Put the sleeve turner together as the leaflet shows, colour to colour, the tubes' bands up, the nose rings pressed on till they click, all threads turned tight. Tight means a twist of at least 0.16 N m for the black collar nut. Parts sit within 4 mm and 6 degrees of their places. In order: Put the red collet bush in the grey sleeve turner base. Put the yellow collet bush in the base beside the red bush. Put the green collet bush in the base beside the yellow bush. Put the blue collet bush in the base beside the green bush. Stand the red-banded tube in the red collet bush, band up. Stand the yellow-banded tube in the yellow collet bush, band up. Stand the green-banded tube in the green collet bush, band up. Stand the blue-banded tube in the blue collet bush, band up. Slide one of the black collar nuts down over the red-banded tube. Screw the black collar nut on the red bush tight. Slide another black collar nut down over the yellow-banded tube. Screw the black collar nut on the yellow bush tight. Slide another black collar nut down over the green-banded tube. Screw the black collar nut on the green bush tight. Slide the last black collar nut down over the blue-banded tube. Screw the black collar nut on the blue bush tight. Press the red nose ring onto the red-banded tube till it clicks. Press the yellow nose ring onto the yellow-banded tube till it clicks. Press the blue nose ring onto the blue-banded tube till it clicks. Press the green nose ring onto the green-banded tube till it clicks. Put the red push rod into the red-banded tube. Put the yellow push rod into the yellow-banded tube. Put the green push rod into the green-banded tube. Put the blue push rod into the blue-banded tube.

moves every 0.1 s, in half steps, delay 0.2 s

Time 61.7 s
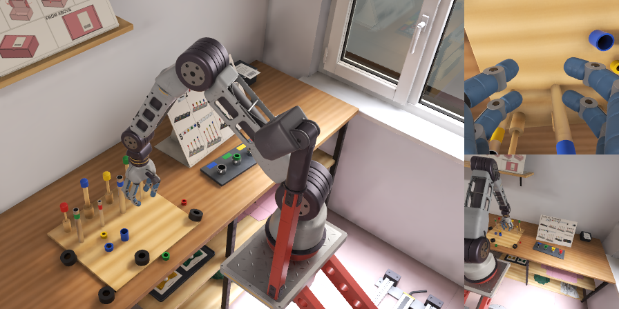C541 R448821567500600500429500430043t518471647i518529647m482529647r482471647e496679545

R448534445
R464538463
R481536480
R489528490
R497518495
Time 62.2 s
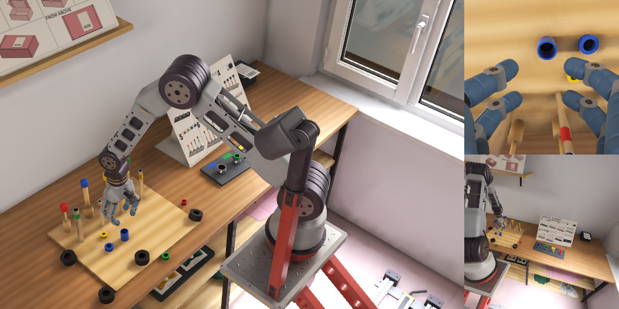C541 R434828553500600500429500430043t518471647i518529647m482529647r482471647e486686536

hold
hold
hold
R500518502502500500500
R499536502
R499550502
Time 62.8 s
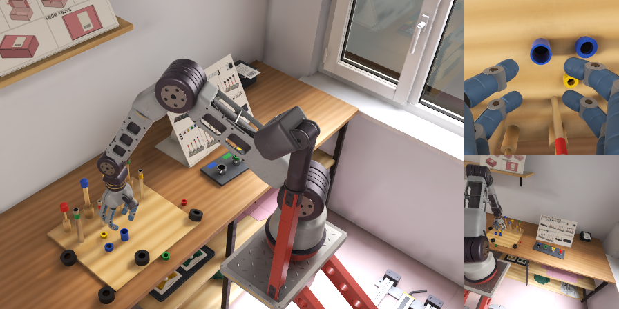C541 R434831552500600500429500430043t518471647i518529647m482529647r482471647e484689536

R499548502t500502500i500498500m500498500r500503500
R500538500t500501500
R500526500t500506499i500492499m500492499r500509498
Rt500502500i500499500m500499500r500502500
Rt500503499i500496499m500496499r500504499
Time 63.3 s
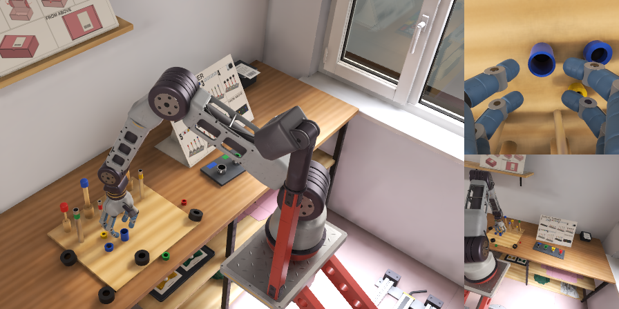C541 R434841552500600500429500430040t518472647i518528647m482528647r482473647e479697537

Rt500499500i500501500m500501500r500497500
Rt500503500i500497500m500497500r500503500
Rt500506501i500494501m500494501r500504501
Rt500509501i500491501m500490501r500504501
Rt500504500i500496500m500495500r500505500
Rt500500499i500500499m500495500r500506500
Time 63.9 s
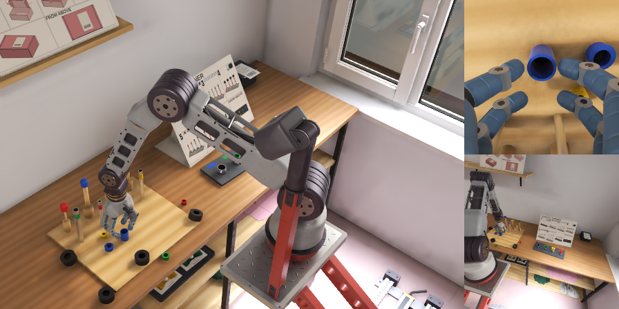C541 R433843552500600500429500430029t518478646i518522646m482522646r482478646e478698537

Rt500507497i500490496m500492497r500509497
Rt500514495i500481493m500484493r500515493
Rt500518493i500475490m500480490r500520490
R500496500r500514493
R500490500m500490495
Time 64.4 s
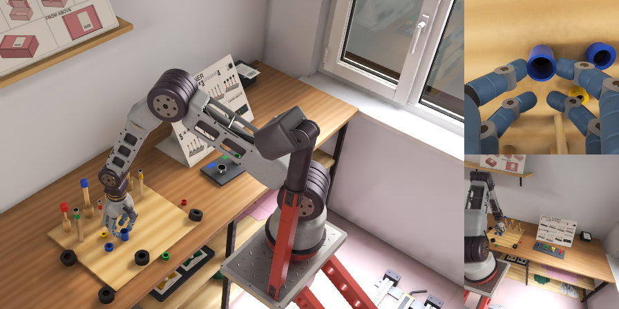C541 R433843552500600500429500430022t518482646i518519646m482509644r482490644e478698537

R500478500t500517493
R502466500
R502464500
R500472500
R498484500
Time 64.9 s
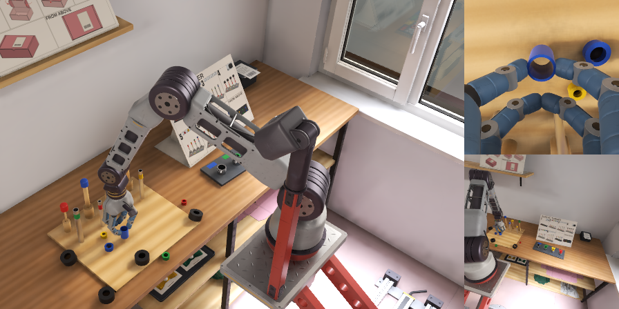C541 R434839552500600500429500430020t518482646i518518646m482505642r482494642e480695537

hold
hold
hold
R513494513
R528486530
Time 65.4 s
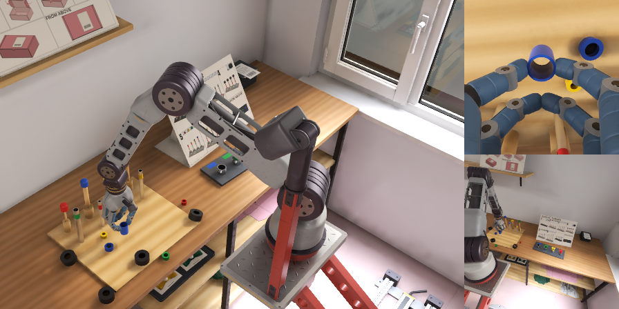C541 R434835552500600500429500430020t518482646i518518646m482505642r482494642e482692536

R545482551
R557484566
R570484578
R576484583
R578482584
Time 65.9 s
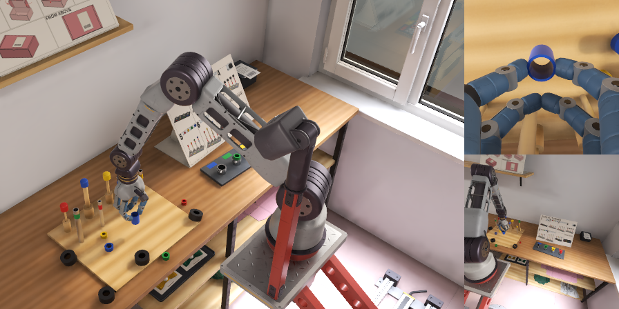C541 R443831563500600500429500430020t518482646i518518646m482505642r482494642e487688542

R578484586
R578484586
R577484586
R577482586
R578484586
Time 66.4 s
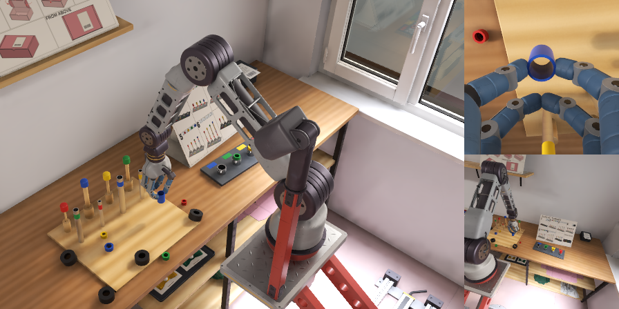C541 R463827585500600500429500430020t518482646i518518646m482505642r482494642e499682556

R578486586500498500500
R578486586
R577488586
R577492586
R578498586
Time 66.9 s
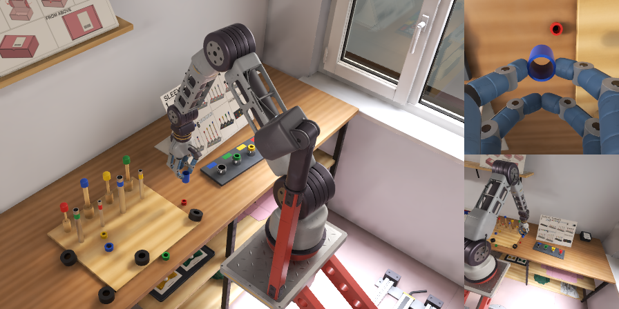C541 R485823609499600500429499429020t518482646i518518646m482505642r482494642e516679570

R578504584
R570516578
R560526568
R543536549
R528538532
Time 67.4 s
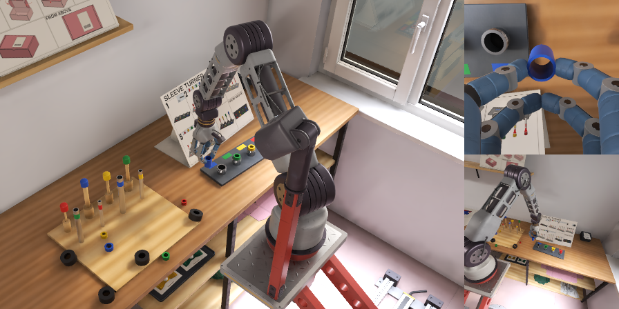C541 R502825627499600500429499429020t518482646i518518646m482505642r482494642e526681580

R514534515
R506524507
R500512502
R500506500
hold
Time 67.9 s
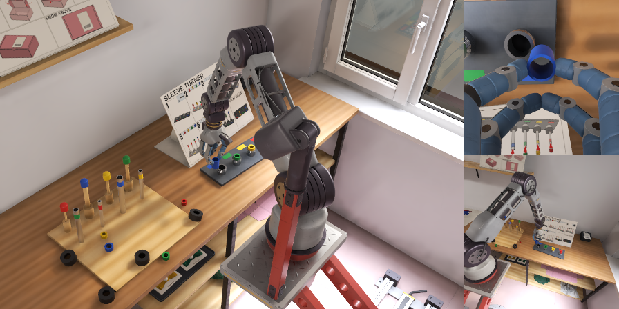C541 R507832633500600500429500429020t518482646i518518646m482505642r482494642e528689588

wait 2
R507500502
R514502507
R519502510
R519504510
R519502510
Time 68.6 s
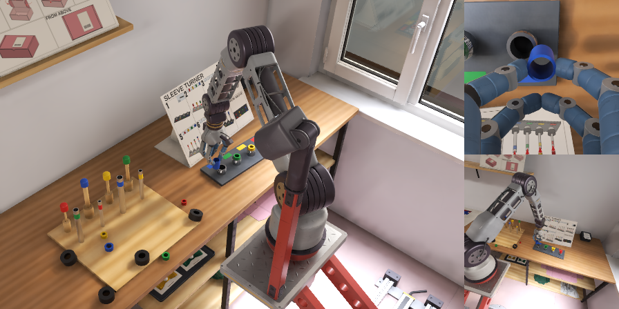C541 R509833634500600500429500429020t518482646i518518646m482505642r482494642e529689588

R517502510
R514502507
R509504504
R504506501
R502508501
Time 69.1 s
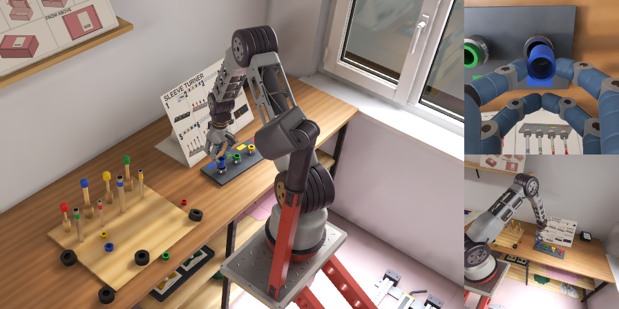C541 R513834636500600500429500429020t518482646i518518646m482505642r482494642e532690590

R500510500
R500510500
R500512500
R500512500
hold
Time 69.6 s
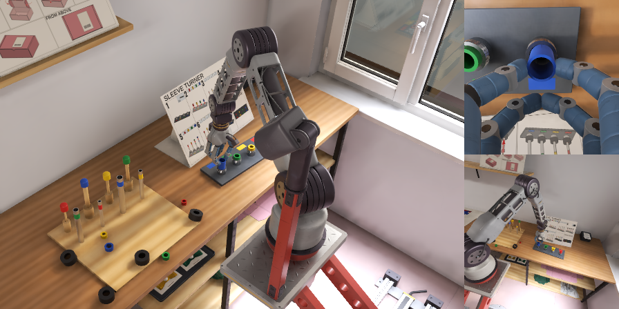C541 R513836636500600500429500429020t518482646i518518646m482505642r482494642e532691591

hold
hold
R500508500
R500514500
R500518500
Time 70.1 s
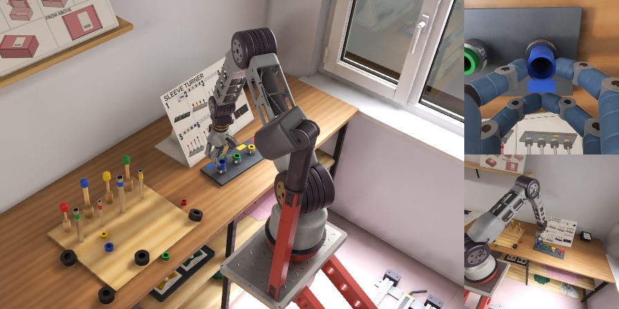C541 R513837636500600500429500429020t518482646i518518646m482505642r482494642e531692592

R500516500t500513495i500482494m500492497r500508497
R500514500t500504499i500494498m500497499r500503499
R500508500t500499500i500500499m500501500r500499500
R500504500i500501500
Rt500499500
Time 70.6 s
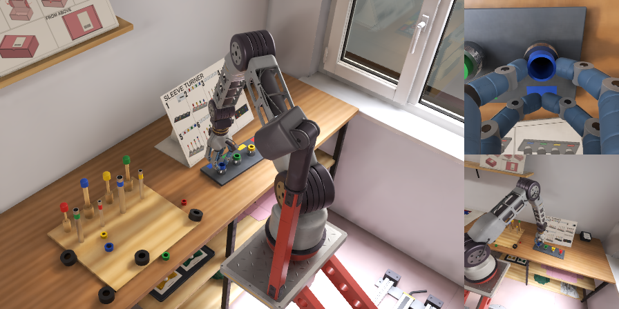C541 R513841636500600500429500429022t518482647i518519646m482506643r482493642e531695593

Rm500501500r500499500
Rt500497500i500502500m500503500r500497500
Rt500493500i500507500m500511502r500489502
Rt500489500i500511500m500517503r500484503
Rt500494500i500507500m500516503r500485503
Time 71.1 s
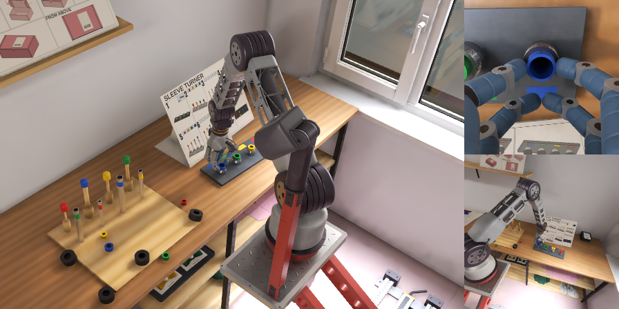C541 R513841636500600500429500429027t518479647i518521646m482509643r482490642e531695594

Rt500498500i500502500m500511502r500490502
R500488500t500501500m500506501r500494501
R500468500t500501500r500497501
R485452489t500503500i500497500m500497501r500503501
R460448471t500505500i500495500
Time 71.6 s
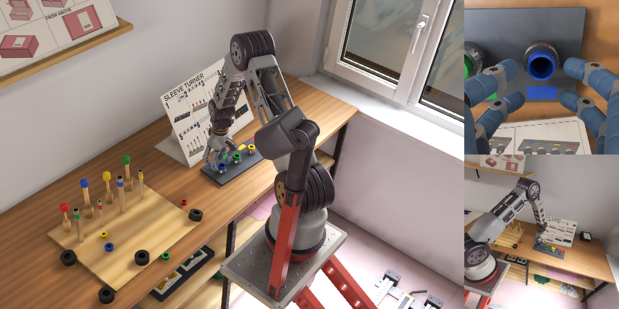C541 R513840636500600500429500429042t518471647i518529647m482527646r482473646e531695593

R435450452t500505500i500495500m500496500r500505500
R420452443t500505500i500495500m500497500
R413456437t500504499i500494499m500493499r500506499
R408458436t500501500i500499500m500499500r500501500
R408460436i500499500
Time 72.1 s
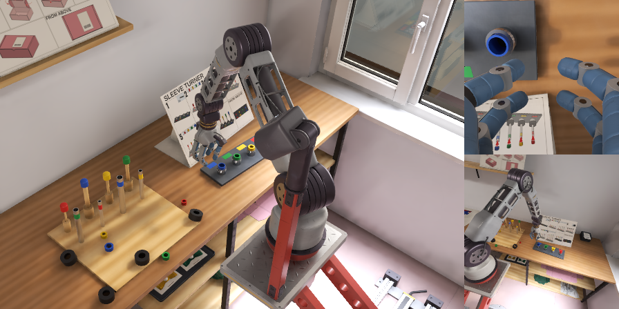C541 R500827626500600500429500429029t518478647i518523647m482522647r482478647e526685584

R410460435m500502500
R410460435
R410458435
R410460435
R408460436498502500500
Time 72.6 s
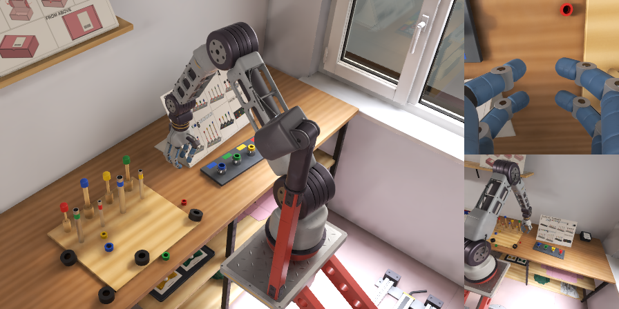C541 R475816609500600501429500429027t518478647i518521646m482522646r482479646e513677566

R408462436
R408462434
R410464433
R408466434
R408470434
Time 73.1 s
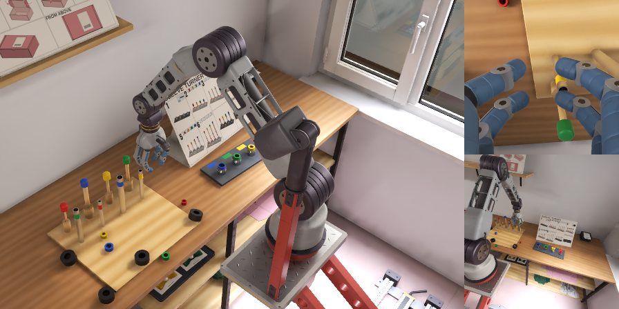C541 R454807594500600500429500430027t518478647i518521646m482522646r482479646e506675556

R405474432i500501500
R405482432
R405490432
R411504437
R420524443
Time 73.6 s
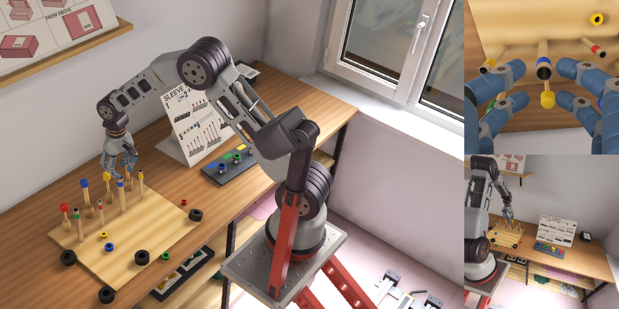C541 R430801577500600500429500430028t518478647i518522646m482522646r482479646e497678545

R438538457
R462544472
R480540486
R492532494
R498520499
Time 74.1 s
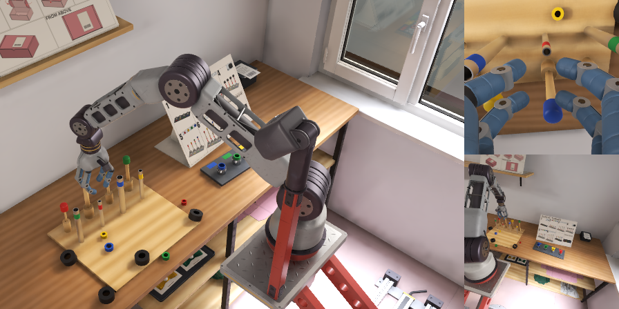C541 R414808566500600500429500430028t518478647i518522646m482522646r482479646e486688539

hold
R500502500
hold
hold
R498516500
R498534499502500500500
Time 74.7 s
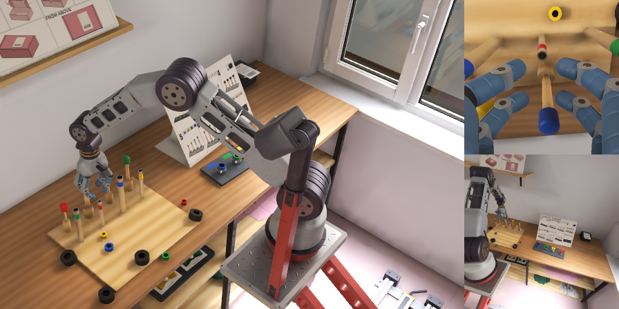C541 R414811565500600500429500430028t518478647i518522646m482522646r482479646e484690539

R498548499
R500548498t500502500i500499500m500499500r500501500
R500538500t500501500
R500526500t500505498i500493498m500493498r500507498
Rt500501500i500499500m500499500r500501500
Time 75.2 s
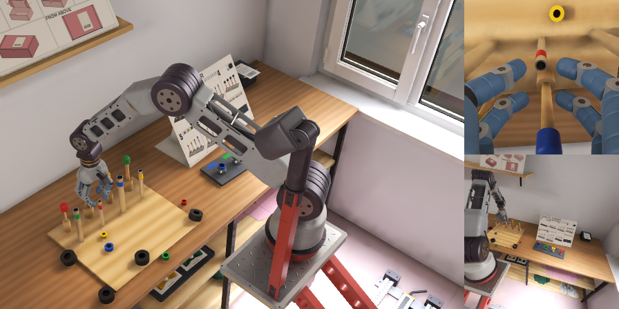C541 R413821565500600500429500430027t518479647i518522646m482521646r482479646e481695540

R500504500r500501500
Rt500505499i500493498m500493498r500507498
Rt500501501i500500501m500500501r500500501
Rt500503501i500497501m500497501r500502501
Rt500503501i500498502m500498502r500502502
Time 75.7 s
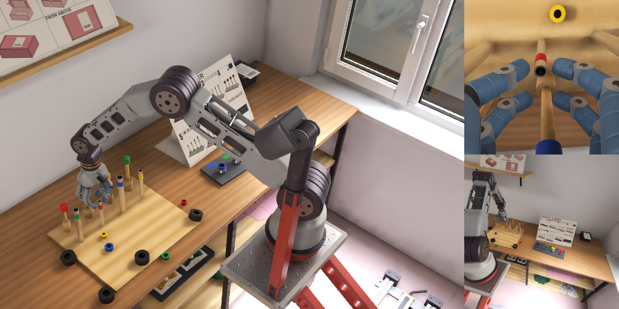C541 R413823565500600500429500430017t518483646i518516645m482516645r482485645e480697540

Rt500506500i500496500m500496500r500504500
Rt500503500r500502500
Rt500506498i500491497m500491497r500509497
Rt500511495i500483493m500484493r500516493
Rt500515493i500479491m500480491r500520491
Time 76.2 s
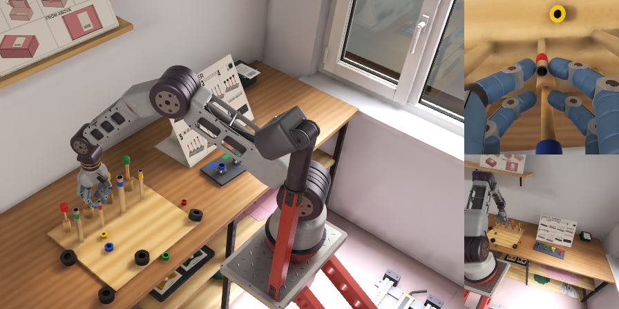C541 R413823565500600500429500430011t518488647i518514647m482513646r482487647e480697540

R500496500i500480491
R500488500t500515493r500514493
R500474500m500486493
R500458500
R500448500i500480490
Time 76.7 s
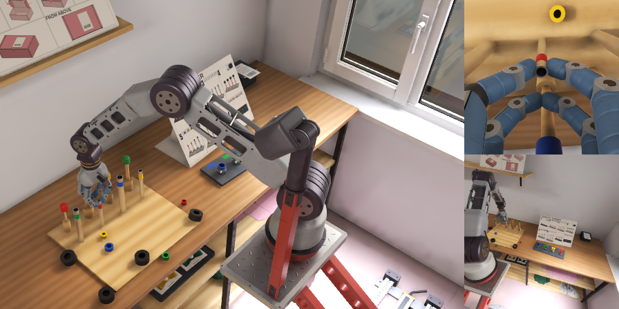C541 R413821565500600500429500430006t518489646i518511646m482505644r482495644e480696540

R500448500
R500458500
R500472500
R500486500
hold
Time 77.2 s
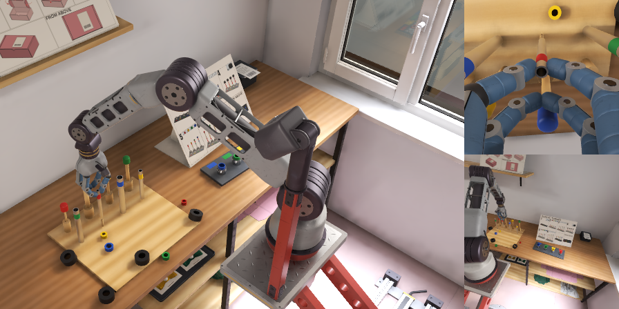C541 R413810565500600500429500430006t518489646i518511646m482505644r482495644e484690539

hold
R500500500
hold
R502498501
R512484505
R523470511
R547462524
R570468534
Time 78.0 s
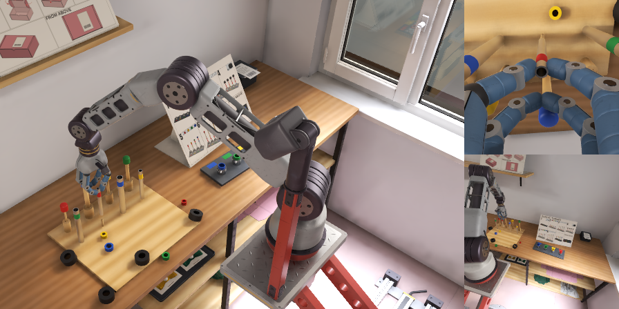C541 R414808565500600500429500430006t518489646i518511646m482505644r482495644e485688539

R591476544
R600486548
R604492549
R604494549
R604496549
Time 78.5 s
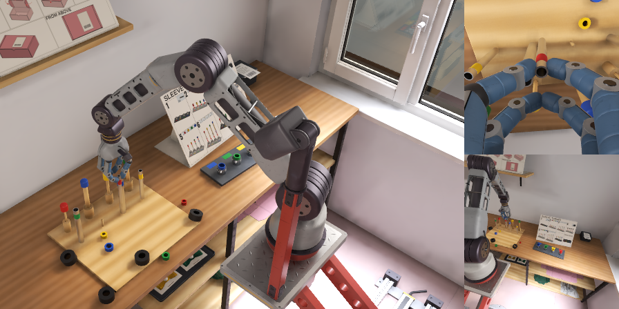C541 R432801574500600500429500430006t518489646i518511646m482505644r482494644e497676542

R605496551
R603496551
R601496554
R600496556
R600496558500500498500
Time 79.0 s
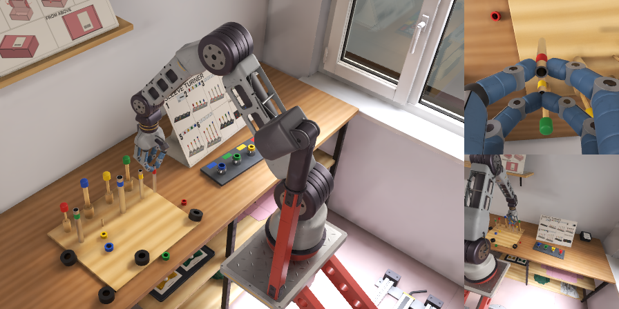C541 R459800587499600500429500430006t518489646i518511646m482505644r482494644e512668548

R599496560
R596498563
R593496568
R591496571
R590496573
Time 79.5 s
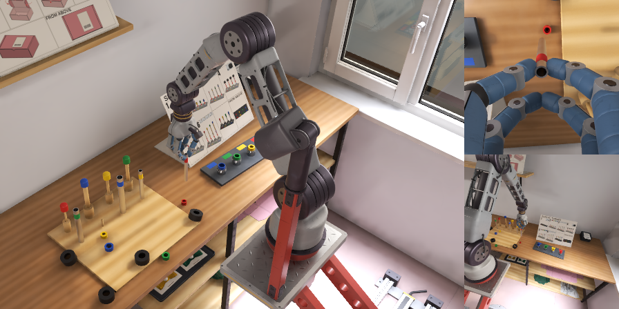C541 R484799601500600500429500430006t518489646i518511646m482505644r482494644e525664556

R586496576
R585496578
R581496581
R580496584
R577496586
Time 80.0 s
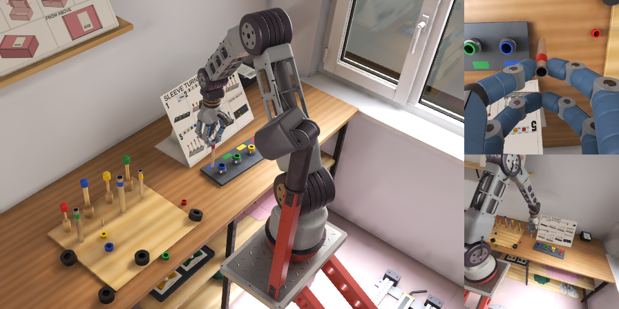C541 R508798622500600500429500430006t518489646i518511646m482505644r482494644e538665567

R575496589
R572496592
R572498592
R569500590500500500500
R570502592
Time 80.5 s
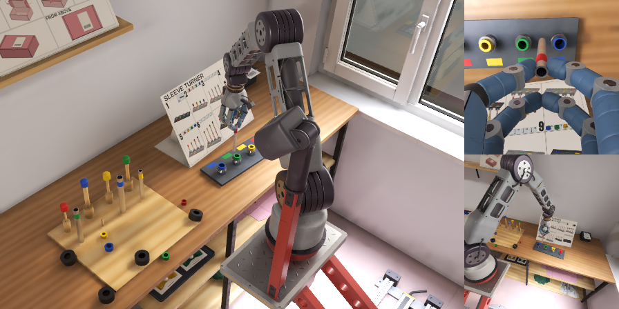C541 R526797642500600500429500430006t518489646i518511646m482505644r482494644e546669576

R570506592
R570512592
R567520589
R561530580
R551538568
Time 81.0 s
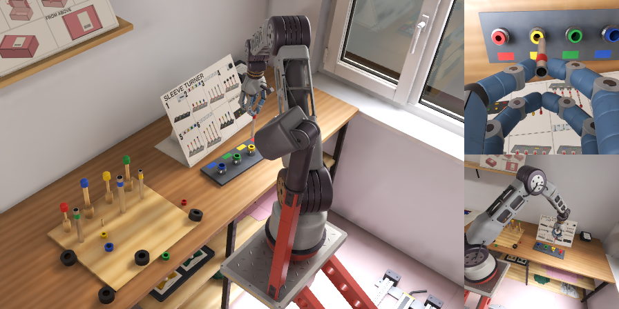C541 R544798665500600499429499430006t518489646i518511646m482505644r482494644e555680589

R535542549
R522542532
R510534516
R506524507
R502512501
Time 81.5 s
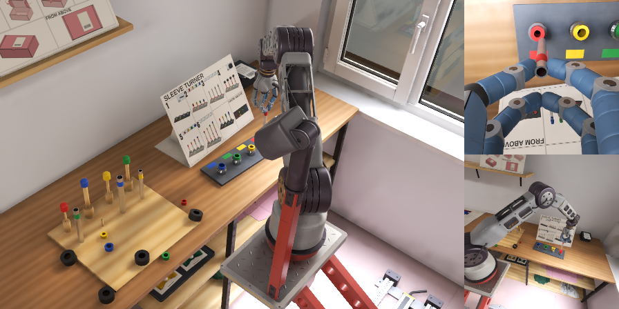C541 R555807680500600499429499430006t518489646i518511646m482505644r482494644e560694600

hold
hold
hold
R503502497
R507506494
R508506492
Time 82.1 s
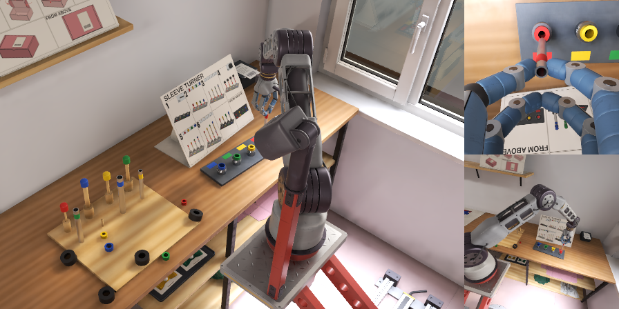C541 R556810681500600500429500430006t518489646i518511646m482505644r482494644e560696602

R507506494
R503506497
R502510500
R500510500
R500512500
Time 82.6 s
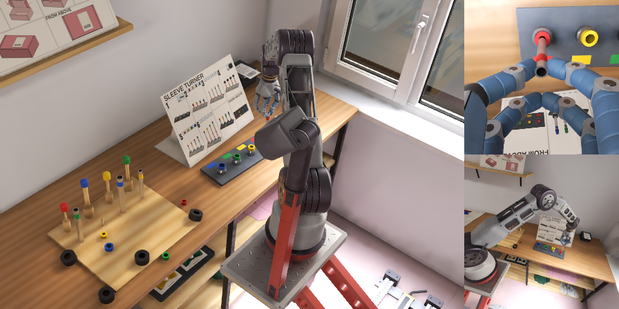C541 R557812680500600500429500430006t518489646i518511646m482505644r482494644e561696601

R500512500
R500512500
R500508500
hold
hold
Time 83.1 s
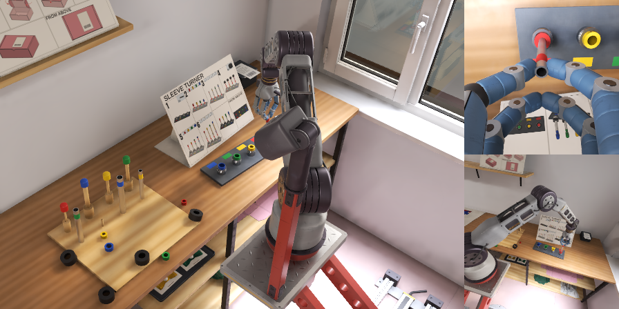C541 R557815680500600500429500430006t518489646i518511646m482505644r482494644e561697602

hold
R500506500
R500514500
R500524500
R500526500
R500524500
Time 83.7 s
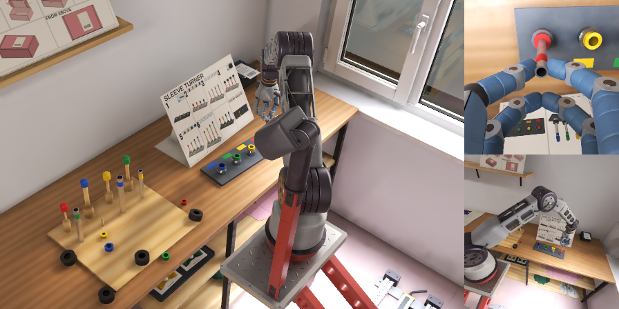C541 R557817680500600500429500430006t518489646i518511646m482505644r482494644e561699603

R500520500t500511495i500485494m500489495r500511495
R500514500t500504498i500495498m500496498r500504498
R500508500t500499500i500501500m500501500r500499500
hold
Rt500499500m500501500
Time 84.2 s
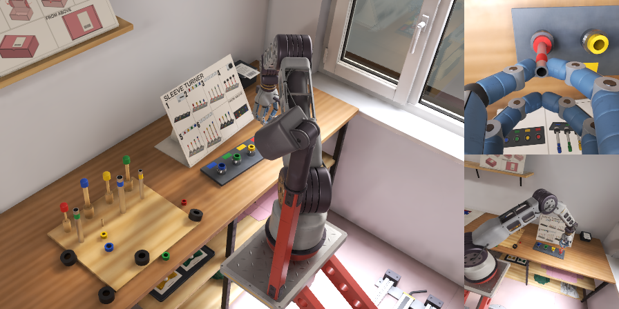C541 R557822680500600500429500430007t518489646i518512646m482506644r482494644e561702605

Rt500499500i500500499r500499500
Rt500497500i500502500m500502500r500497500
Rt500493500i500507500m500508501r500492501
Rt500493500i500508501m500510502r500490502
Ri500505500m500510502r500491502
Ri500502500r500494501
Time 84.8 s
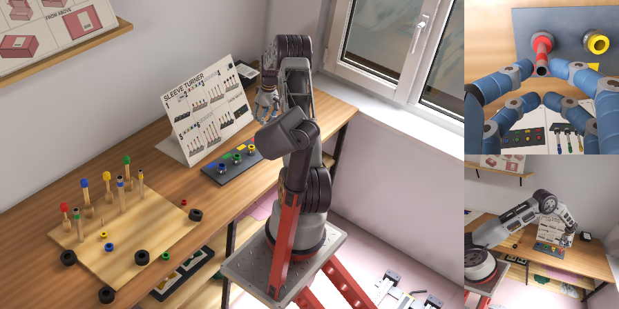C541 R557822680500600500429500430016t518484646i518516646m482510644r482490644e561702605

hold
Rm500502500r500498500
Rt500498500i500502500m500503500r500497500
hold
R500494500
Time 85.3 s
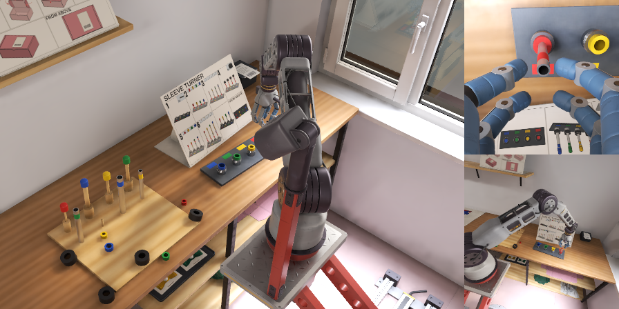C541 R557822680500600500429500430025t518479646i518520646m482519646r482481646e561702605

R498474499
R487458491
R460454473
R435464454i500501500m500501500r500499500
R416472440
